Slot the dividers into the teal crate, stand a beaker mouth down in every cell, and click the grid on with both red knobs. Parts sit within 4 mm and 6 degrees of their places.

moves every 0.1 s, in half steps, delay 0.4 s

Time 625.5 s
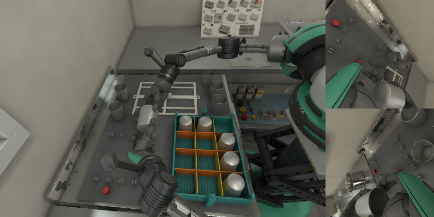C548 R484604338490501400436577507051t515513624i523578625m506579625r490542556l478542551e574604432 L481603322516505599563423494061t515492625i524416625m507416625r490459566l478461559e564602235

Lt501486497i499507498m499507497r500500497l501500498
Lt502482496i499513497m499514496
Rt501517498i499493499m501491498 Li499512498m500512497r500500497l501500497
R500498500t500506500i500498500m500497500 Lt502480496i499514498m500513497r500500497
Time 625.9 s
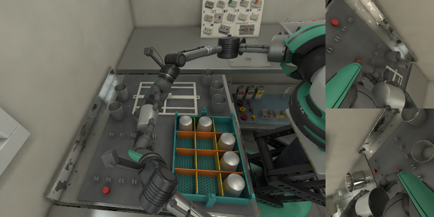C548 R484604337490501400436577507051t515512624i523577625m506578625r490542556l478542551e574604432 L481603322515505599563423494046t515486625i524425626m507424626r490459566l478461559e564602236

R500496500t500499500i500501500m500501500 L500496500i499513498l500500498
Rt500499500 Lr500500497l500500498
Rt500499500i500502500m500502500
Rt500499500i500503500m500502500 Lt501478496r500500497l500499498
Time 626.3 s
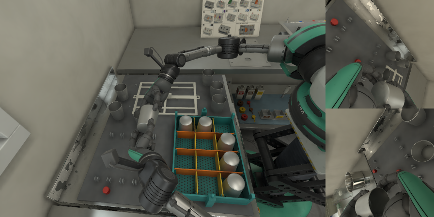C548 R484604337490501400436577507051t515512624i523578625m506578625r490542556l478542551e574604432 L481603323515505599563423494044t515483624i524424625m506423625r490459564l479461558e564602236

R502500502t500496500i500506500m500506500r500499501l500499501
R503500510t500490500i500511500m500511500r500497503l500500503 L499498490r499499498l500499498
R504500520t500493500i500510500r500499506l501498505 L498498480
R502502524504498502500r500500505l500499503 L500498478496502502500
